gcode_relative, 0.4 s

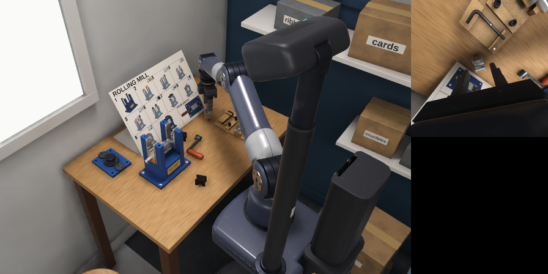R 636 -316 82, -1 0 -100, -88 47 0, 49. Base. Camera -315 681 1171, 51 -52 -68, -72 -69 0

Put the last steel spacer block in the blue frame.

G91 G1 X1.3 Y0.4 Z-11.1 A0.0 B0.1 C0.5 S48.7
